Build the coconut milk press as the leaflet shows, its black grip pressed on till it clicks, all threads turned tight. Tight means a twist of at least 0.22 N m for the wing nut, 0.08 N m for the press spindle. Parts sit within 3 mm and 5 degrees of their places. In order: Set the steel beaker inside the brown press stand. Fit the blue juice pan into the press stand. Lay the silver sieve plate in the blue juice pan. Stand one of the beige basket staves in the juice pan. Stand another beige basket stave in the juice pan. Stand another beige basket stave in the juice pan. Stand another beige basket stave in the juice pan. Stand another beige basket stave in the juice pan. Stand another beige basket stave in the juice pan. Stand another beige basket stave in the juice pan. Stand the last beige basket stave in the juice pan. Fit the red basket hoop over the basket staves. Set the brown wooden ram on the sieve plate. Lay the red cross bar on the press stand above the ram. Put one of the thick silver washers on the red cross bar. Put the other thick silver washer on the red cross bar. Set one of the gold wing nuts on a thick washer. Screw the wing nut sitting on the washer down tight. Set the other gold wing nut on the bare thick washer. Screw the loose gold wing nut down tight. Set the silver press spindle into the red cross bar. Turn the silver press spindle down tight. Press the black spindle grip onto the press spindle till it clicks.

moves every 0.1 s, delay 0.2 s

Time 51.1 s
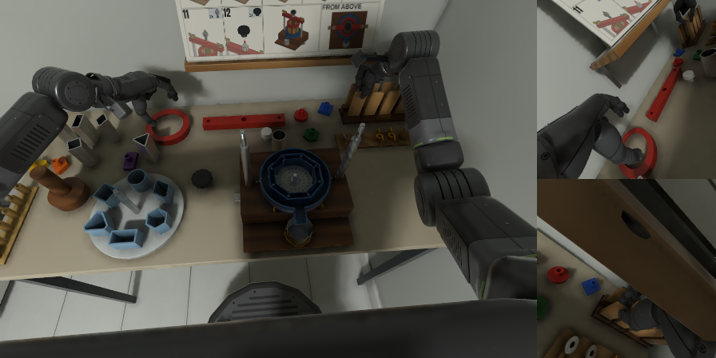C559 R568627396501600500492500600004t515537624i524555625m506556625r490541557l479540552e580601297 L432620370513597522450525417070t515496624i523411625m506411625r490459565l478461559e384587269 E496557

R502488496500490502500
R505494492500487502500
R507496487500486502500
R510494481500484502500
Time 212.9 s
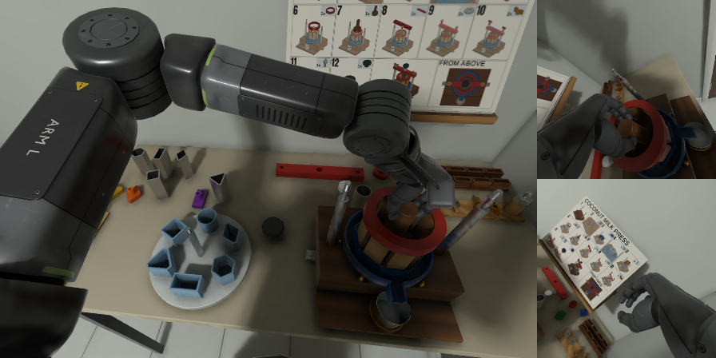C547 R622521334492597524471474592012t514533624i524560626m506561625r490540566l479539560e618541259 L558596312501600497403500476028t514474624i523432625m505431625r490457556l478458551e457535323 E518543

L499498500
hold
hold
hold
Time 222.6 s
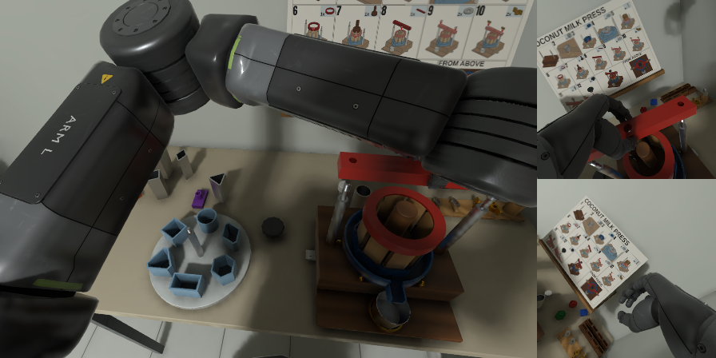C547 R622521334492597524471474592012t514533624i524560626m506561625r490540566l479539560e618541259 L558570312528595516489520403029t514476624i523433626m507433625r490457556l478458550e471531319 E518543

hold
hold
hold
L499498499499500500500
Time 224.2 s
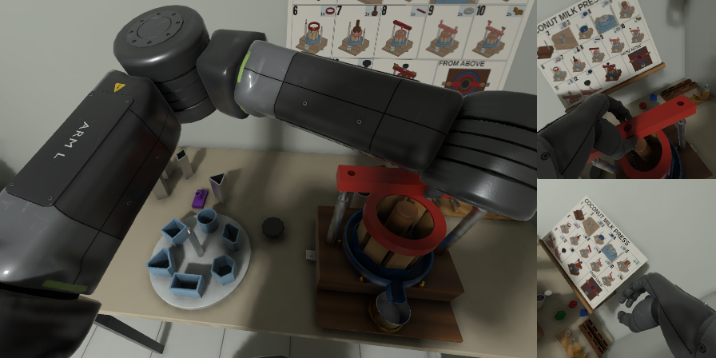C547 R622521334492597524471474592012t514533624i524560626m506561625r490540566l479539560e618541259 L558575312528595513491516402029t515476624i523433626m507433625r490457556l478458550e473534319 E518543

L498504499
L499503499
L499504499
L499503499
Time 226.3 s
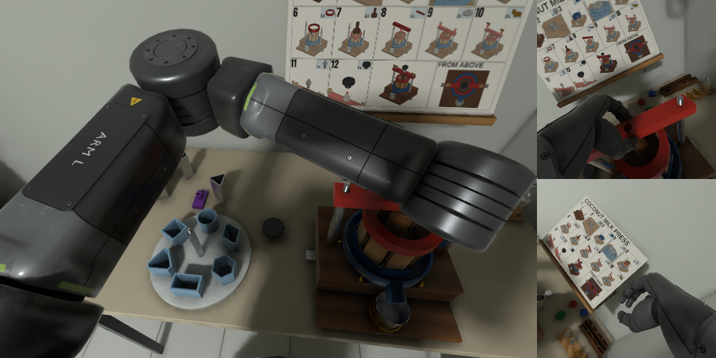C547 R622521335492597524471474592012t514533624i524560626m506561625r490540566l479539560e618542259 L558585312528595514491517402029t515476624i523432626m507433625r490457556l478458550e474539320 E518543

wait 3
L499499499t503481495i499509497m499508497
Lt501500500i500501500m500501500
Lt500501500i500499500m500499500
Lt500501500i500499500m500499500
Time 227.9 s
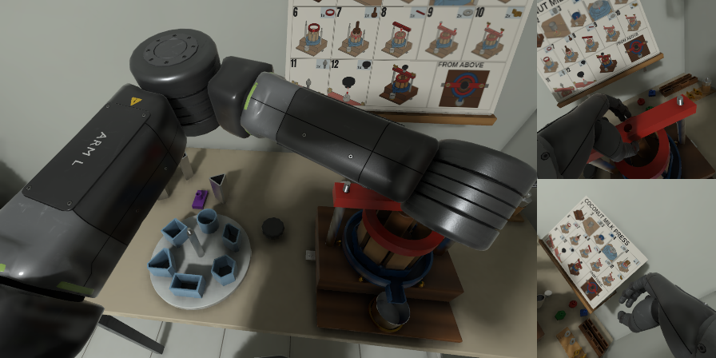C547 R622521334492597524471474592012t514533624i524560626m506561625r490540566l479539560e618542259 L558585312528595513491516402045t515483625i523423626m507423625r490459563l478460556e474539320 E518543

Lr500500502
Lr500500502l500500502
Ri500501500
Rt500495501i499507501m500497498 Ll501500501
Rt500481503i498522503m499486486
Rt500466501i496534501m499482468 Ll501501501
Rt501462498i493536497m500488459
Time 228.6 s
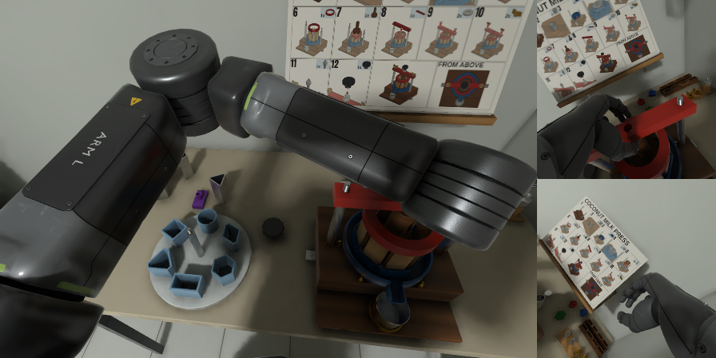C547 R622521334492597524471474592016t514531625i524564626m506559624r490540566l479539560e618542259 L558585312528595513491516402045t515483625i523423626m506424625r490459566l478460559e474539320 E518543

Rt501471496i494524495m501497467
Ri495512496m501501482
Rm501500492
hold
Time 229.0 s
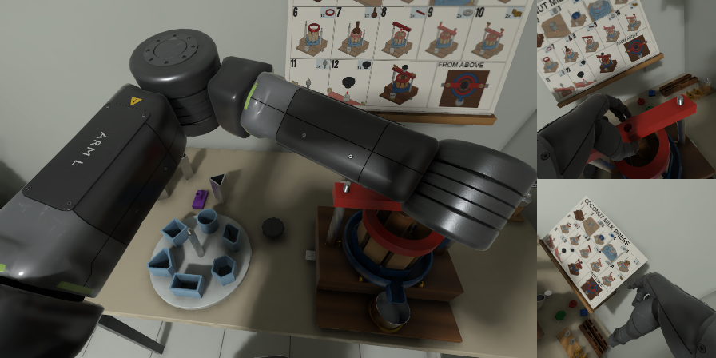C547 R622521334492597524471474592067t515491624i517603625m506544579r490540566l479539560e618542259 L558585312528595513491516402045t515483625i523423626m506424625r490459566l479461560e474539320 E518543

hold
hold
Ri500503499
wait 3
R499507501499501500500t500503501i500497501 L499491499
R499516503499502501500t500508501i500491501 L498482500500501500500
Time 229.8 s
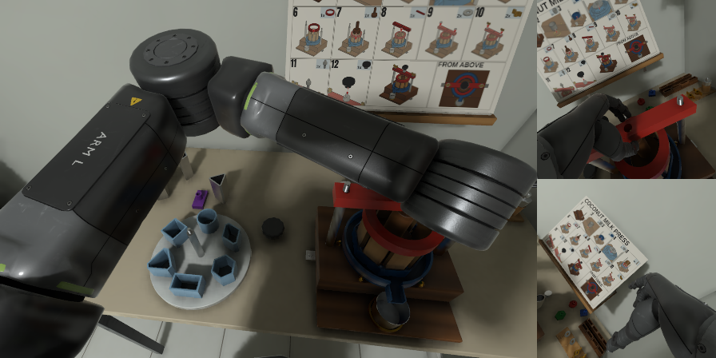C547 R622521334492597524471474592071t515488623i515604624m507543574r490540566l479539560e618542259 L558585312528595513491516402045t515483625i523423626m506424625r490459566l479461560e474539320 E518543

R500530507497503502500t500511501i500488501 L495477504501504501500
R501539509497503502500t500512501i500488498 L489479510501508502500
R501548511496504502500t500510498i500489491 L479486519501511503500
R500554512495505503500t499511492i500488484 L469491528502514503500e448499511
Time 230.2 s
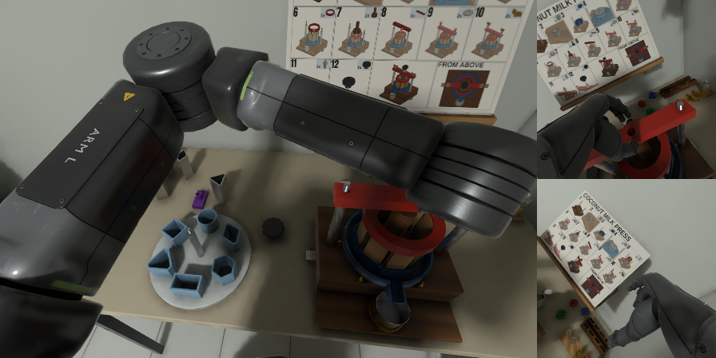C547 R622527336491597523473476593059t516495624i515595626m507543574r490540566l479539560e619546259 L558580313527595513489517402045t515483625i523423626m506424625r490459566l479461560e472537320 E518543

R500557512495506503500t500512484i501489485 L460498535502515504500e437503510
R500557511496506503500t500510485i501490491 L455502537502515504500e432507506
R500558509496506503500t501510489i501497497 L452507536502514504500e433512501
R499557509496505504500t500505495i500497499 L451509534503513503500
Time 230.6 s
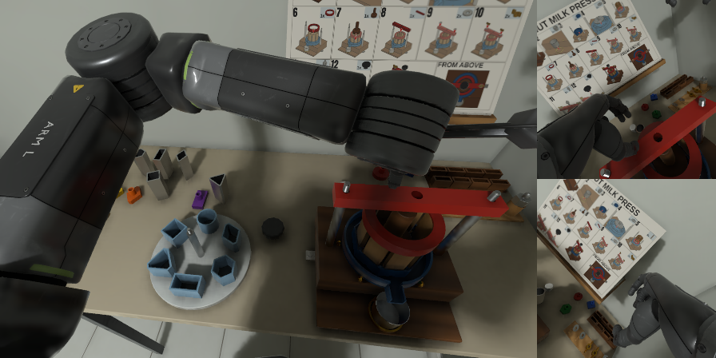C547 R623548341489598517480481596036t515510617i516579611m507543574r490540566l479539560e620560257 L547576323525596511472518406045t515483625i523423626m506424625r490459566l479461560e454536324 E518543

R497557509496505503500 L451513531503513503500
R496558509496506503500 L449515530503513503500
R494557508496506503500t500503500i500496499m500500499r500500499l500500499 L449518528503513503500
R493557507496505504500t500501500i500499500m499500500r500499500l500501500 L448519526504513502500e442515476
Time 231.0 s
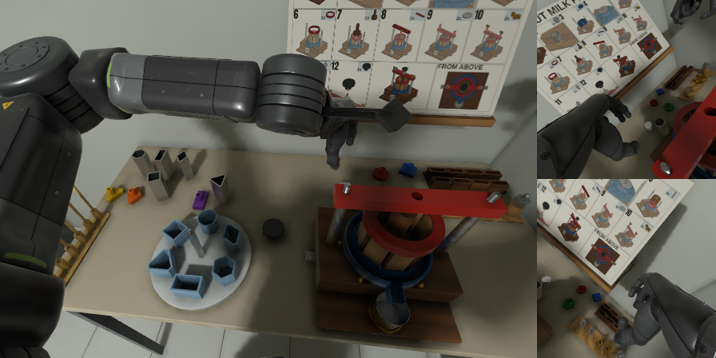C547 R623572345485598512488486598025t516519606i516574608m507543574r490540566l479539560e621573254 L529581337522597510454519413045t515483625i523423626m506424625r490459566l479461560e427542323 E518543

R491558507496505504500t501503500i501496499m500500499r500500499l500500499 L448521525504513502500
R490557507496505503500t501500500i500502500m500500501r500500501l500500501 L449521524504512502500
R488558506497506503500 L450523525504512502500
R486557506497505503500 L452523523505511501500
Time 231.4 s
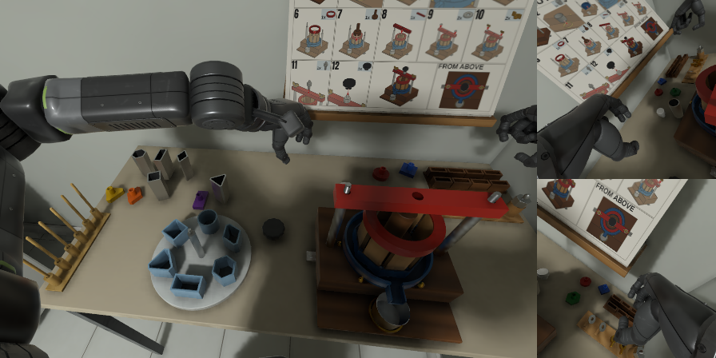C547 R621595348481598508496491600022t516521606i517571607m506543574r490540566l479539559e618584251 L509588348521597510438521424045t515483625i523423626m506424625r490459566l479461560e405549314 E518543

R486557505497506504500 L456521521505510501500
R485555505497505504500 L463518517505508501500
R486548504497505503500 L474513512504506501500
R488541503498504502500l500500499 L483509507503504501500
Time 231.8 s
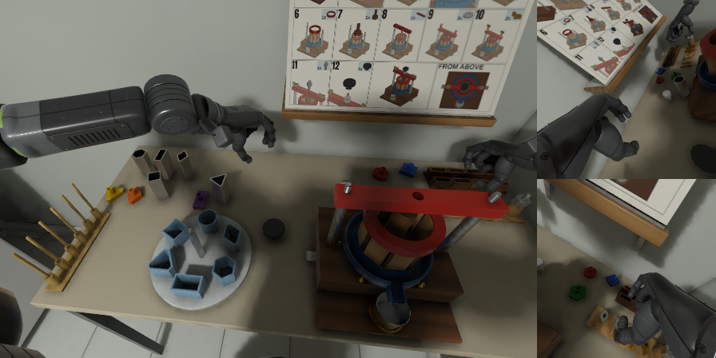C547 R616619350477597505504496600023t517521606i517573607m506543575r490540567l479539560e614594250 L490597357521597513428524435045t515483625i523423626m506424625r490459566l479461560e391554303 E518543

R492529502499503502500 L491503504
R495520500499502501500e497506500
R498508500 L500499499e501497501
hold
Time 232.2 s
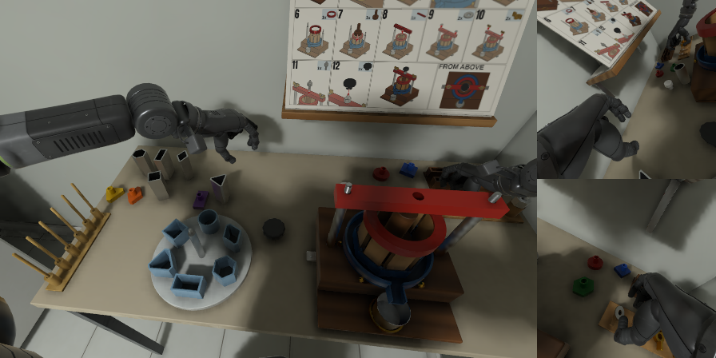C547 R611636352473596503509500600023t517520606i517573607m506543575r490540567l479539560e609600250 L482602361521597516424526441045t515483625i523423626m506424625r490459566l479461560e387555299 E518543

hold
hold
hold
hold
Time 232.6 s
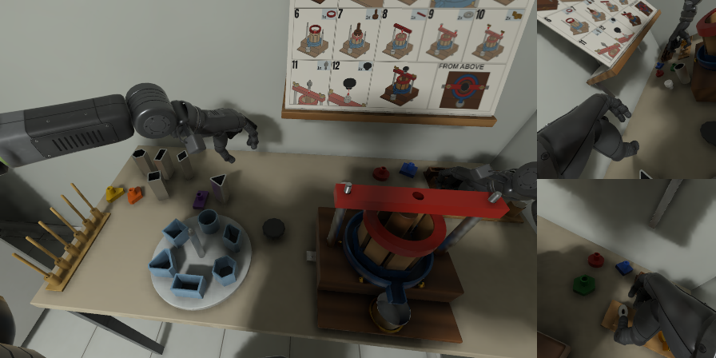C547 R610638352473596503510500599023t517520606i517573607m506543575r490540567l478539559e609601250 L482602361521597516424526441045t515483625i523423626m506424625r490459566l479461560e387554299 E518543

hold
L502499498
hold
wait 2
R501500500500500498500
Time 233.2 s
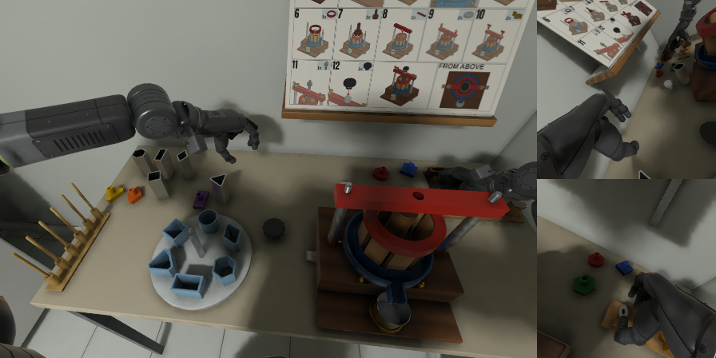C547 R610638352473596503510500599023t517520606i517573607m506543575r490540567l478539559e609601250 L483602361520597516423526441045t515483625i523423626m506424625r490459566l479461560e387554300 E518543

R500502500500500496500
R500503500500500495500
R499504499499500495500
R500506499499500495500
R500509499500500496500
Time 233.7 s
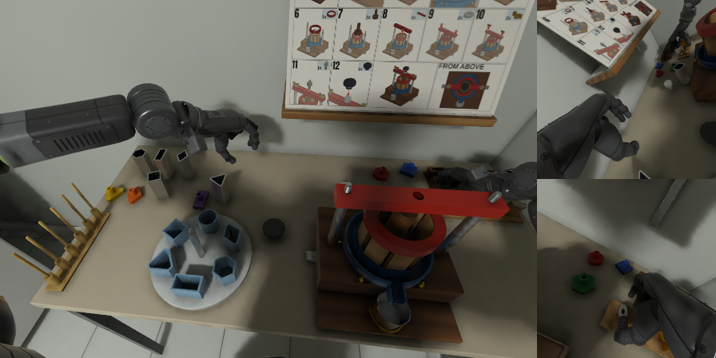C547 R611639352477597503510500599023t517520606i517573607m506543575r490540567l478539559e609601250 L483602361520597516423526441045t515483625i523423626m506424625r490459566l479461560e387554300 E518543

R500511499500500497500
R500511499
R500507499
hold
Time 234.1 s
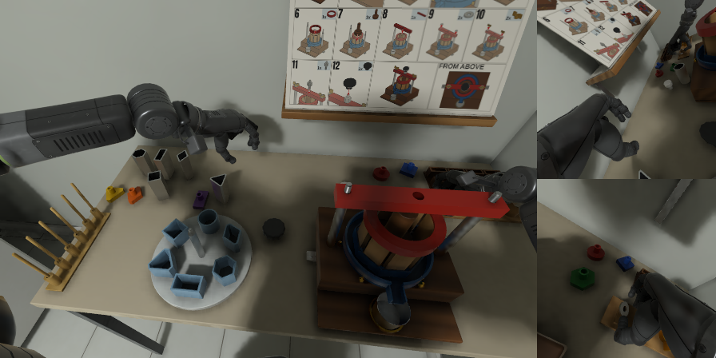C547 R611643352483598502510500599023t517520606i517573607m506543575r490540567l478539559e608602250 L483602361520597516423526441045t515483625i523423626m506424625r490459566l479461560e387554300 E518543

hold
Rt500503501i500498501
Rt501508501i501492501
Rt500512501i501488501
Rt501510500i501489500
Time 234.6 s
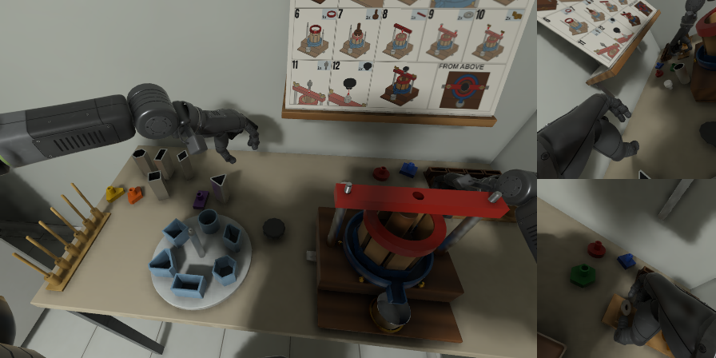C547 R611645352483599502510500599023t517521606i517573607m506543575r490540567l478539559e608602250 L483602361521597516424526441045t515483625i523423626m506424625r490459566l479461560e387554300 E518543

Rt501507500i501494500
Rt500497499i501498498m500500499r500500499
Rt500499498i501495496m500500497r500500497l500500498
Rl501500497
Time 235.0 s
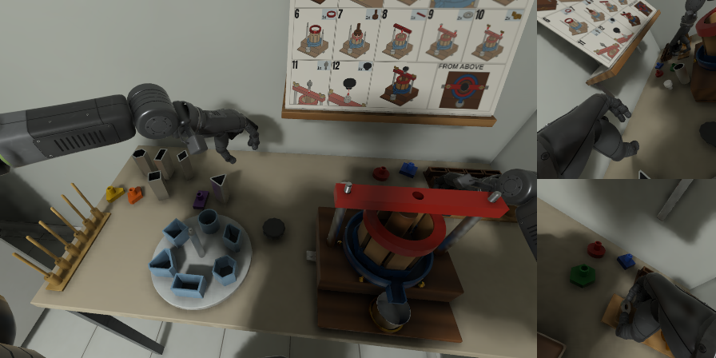C547 R611644352483599502510500599012t517527607i517565610m506543575r490540567l478539559e608602250 L483602361521597516424526441045t515483625i523423626m506424625r490459566l479461560e387554300 E518543

R499500499t501503499i501495498m500500497r500500497
Ri501495499m500500497r500500497l501501497
hold
Ri501493498m500500497r500500497l500500498
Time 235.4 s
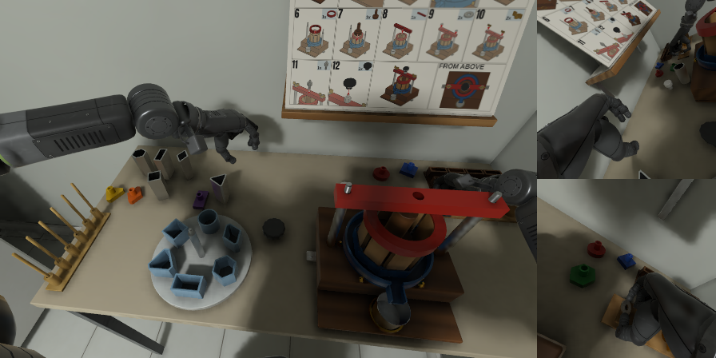C547 R611645352483599502510500599013t516526606i518564608m506544572r490540564l479539557e608602250 L483602361520597516423526441045t515483625i523423626m506424625r490459566l479461560e387554300 E518543

Rm500500497r500500497l500500498
hold
Rm500500497r500501497l500501498
R499499500
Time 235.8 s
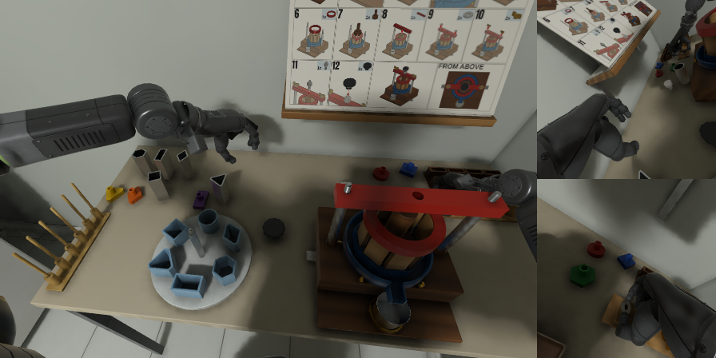C547 R611644352483599502510500599012t517527606i518565609m506544568r491540560l479540554e608602250 L483602361520597516424526441045t515483625i523423626m506424625r490459566l479461560e387554300 E518543

R499495500m500500497l500501498
R499490500m500501498r499501499
R498481499500499500500
R497471497500497499500
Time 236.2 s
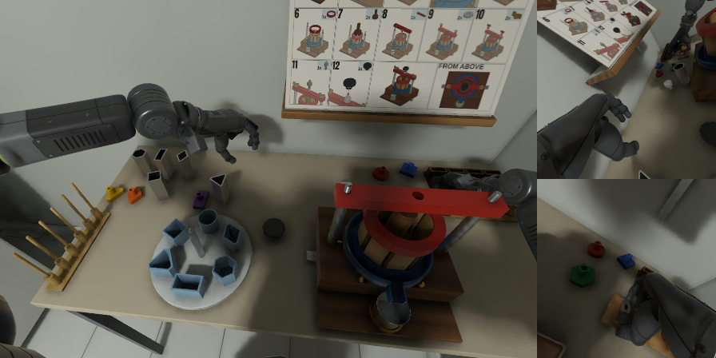C547 R611644352483599502510500599012t517527607i518564609m506544565r491541557l479541552e608602250 L483602361520597516423526441045t515483625i523423626m506424625r490459566l479461560e387554300 E518543

R491461494501492497500m500501499r500501499l500501500
R484453489501487495500
R475451485501483493500
R468451481501482493500
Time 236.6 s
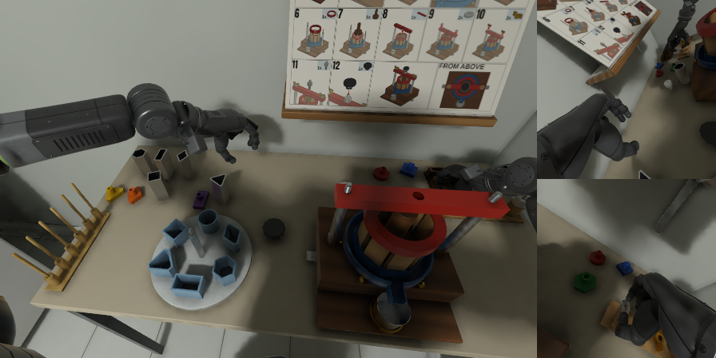C547 R609634351485599501506500600013t518527607i518564609m506545563r490542557l478541551e610599250 L483602361520597516423526441045t515483625i523423626m506424625r490459566l479461560e387554300 E518543

R464454480501482493500
R462456480501482493500
R460460481502482493500
R458461481502482493500
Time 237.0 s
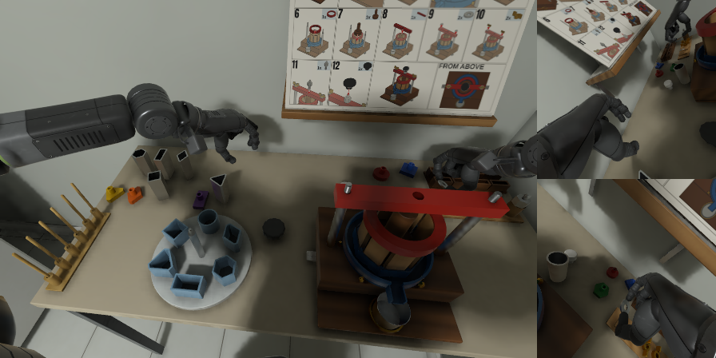C547 R598616345494600501483498599013t518527607i518564609m506545563r490542556l478542551e614595249 L483602361521597516424526441045t515483625i523423626m506424625r490459566l479461560e387554300 E518543

R456462481502482494500
R454463482503482494500
R453465482504482494500
R452465481504481494500
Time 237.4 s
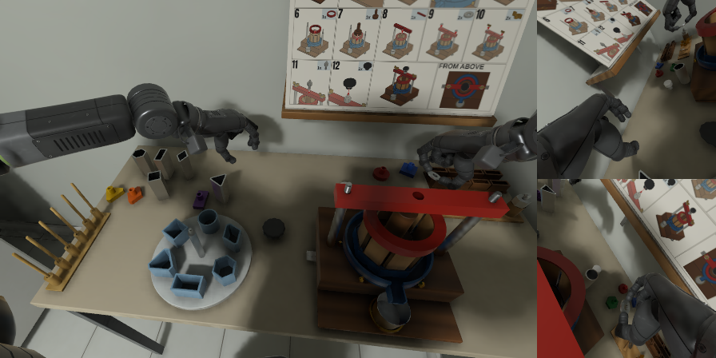C547 R583601338504600503459499591013t518527607i518564609m506545563r490542556l478542551e615591252 L483602361520597516423526441045t515483625i523423626m506424625r490459566l479461560e387554300 E518543

R451466480505481494500
R451468479505482494500
R451471478505482494500
R452474477506482495500
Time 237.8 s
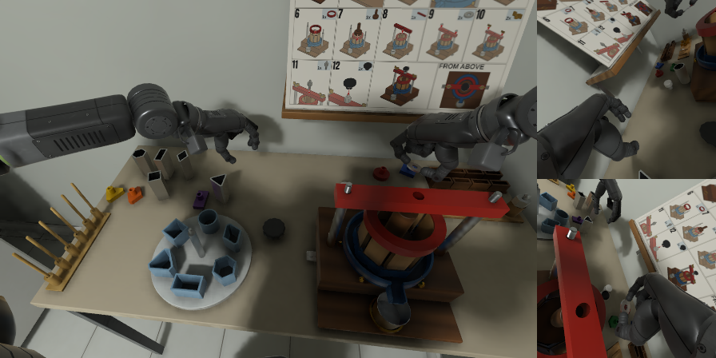C547 R564587331511599511438498578013t518527607i518564609m506545563r490542556l478542551e612586259 L483602361520597516423526441045t515483625i523423626m506424625r490459566l479461560e387554300 E518543

R453479476506482495500
R456485476506483496500
R462492479505484496500
R471500483504487497500
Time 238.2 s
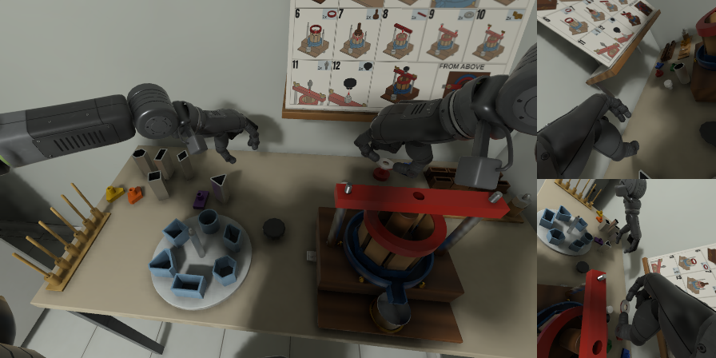C547 R545577323515596522420498561013t518527607i518564609m506545563r490542556l478542551e606582268 L483602361521597516424526441045t515483625i523423626m506424625r490459566l479461560e387554300 E518543

R481506489503491498500
R490511494
R497510497
R500506498
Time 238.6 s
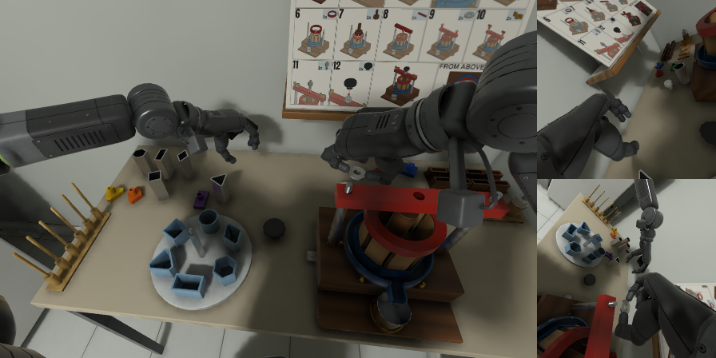C547 R533576317515594531411499545013t518527607i518564609m506545563r490542556l478542551e602581272 L483602361521597516424526441045t515483625i523423626m506424625r490459566l479461560e388554300 E518543

hold
hold
hold
R501500499
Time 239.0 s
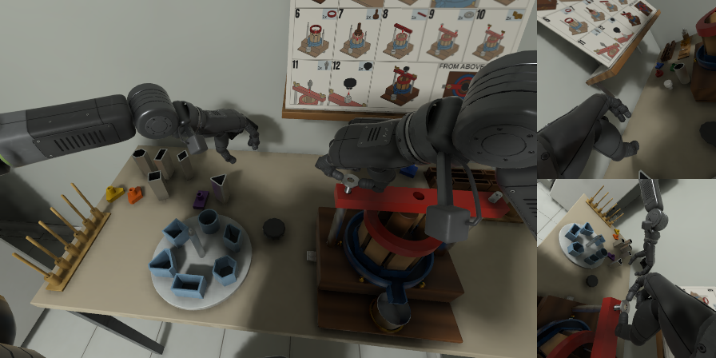C547 R531579316515594531410499544013t518527607i518564609m506545563r490542556l478542551e602583271 L483602361521597516423526441045t515483625i523423626m506424625r490459566l479461560e387554300 E518543

R501502499
R501504499
R501505498
R501505498
R501505499t498503498i501493496r500501499
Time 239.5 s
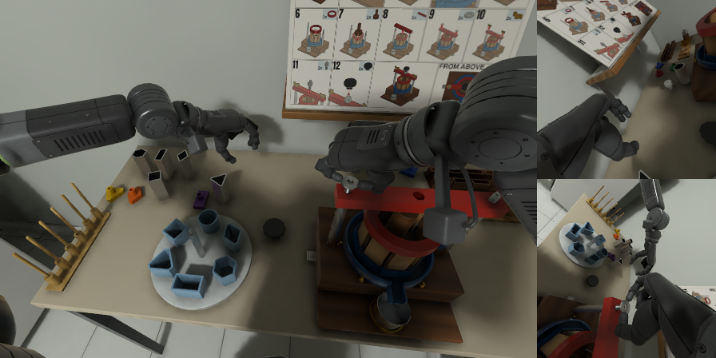C547 R531581316515594531410499544013t518527607i518564609m506545563r490542556l478542551e602584270 L483602361521597516424526441045t515483625i523423626m506424625r490459566l479461560e387554300 E518543

R500505499
R500505499
R501505499
R501504499
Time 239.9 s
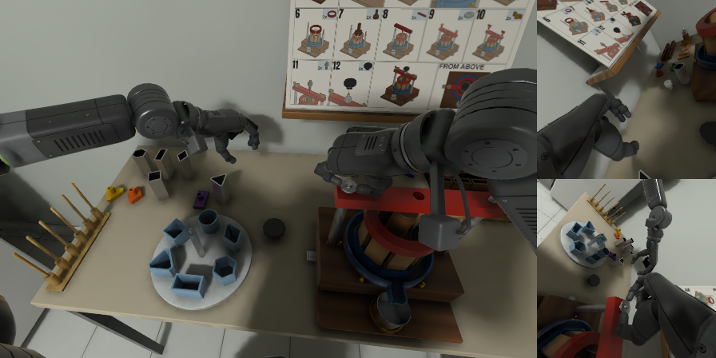C547 R531583316515594531410499544013t517527607i518564609m506545563r490543556l478542551e602585269 L483602361521597516424526441045t515483625i523423626m506424625r490459566l479461560e387554300 E518543

R501503499
hold
hold
hold
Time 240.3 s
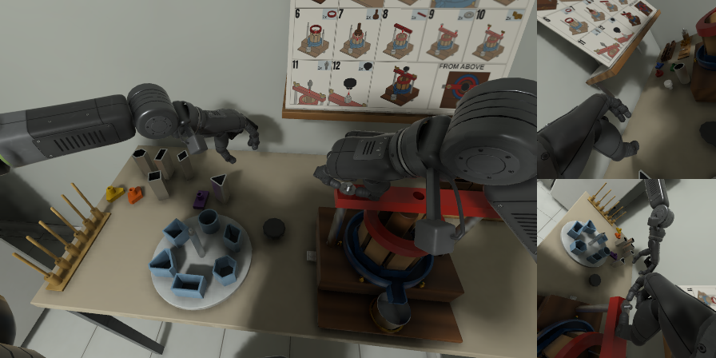C547 R531585316514594531410499544013t517527607i518564608m506545563r490543556l478542551e602587269 L483602361521597516424526441045t515483625i523423626m506424625r490459566l479461560e387554300 E518543

hold
Rt500502498i501495498
Rt500501499i500498499
Rt500499500i500501500
Rt500498500
Rt500497500i500503500
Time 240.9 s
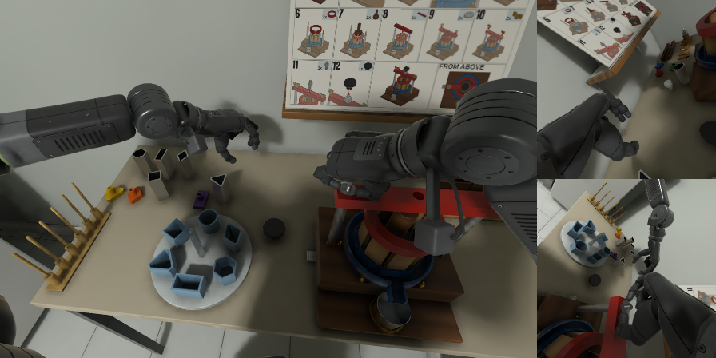C547 R531585317515594531410499544013t517527607i518564608m506545563r490543556l478542551e602587269 L483602361521597516424526441045t515483625i523423626m506424625r490459566l479461560e387554300 E518543

Rt499497500
Rt499496500i499507500m500499502r500499501l500499501
Rt500499500i499507500m500499505r500499502l500500503
Ri499504500m500500506r500498506l500499504
